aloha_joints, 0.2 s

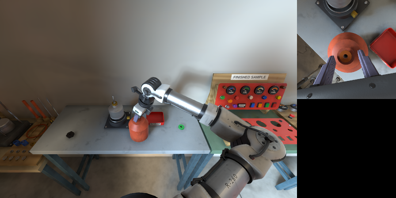R joints 75 92 -80 121 -83 78 0, 687 -52 1011, 23 24 -94, 72 -69 0, 49. Torso joints 674. Base. Camera 254 -17 1477, 76 -15 -63, -20 -98 0
[1.317, 1.602, -1.399, 2.114, -1.451, 1.360, 0.004, 0.44, 0.674, 0.000, 0.000, 0.000]

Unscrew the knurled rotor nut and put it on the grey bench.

[1.308, 1.659, -1.344, 2.101, -1.404, 1.393, 0.102, 0.41, 0.674, 0.000, 0.000, 0.000]
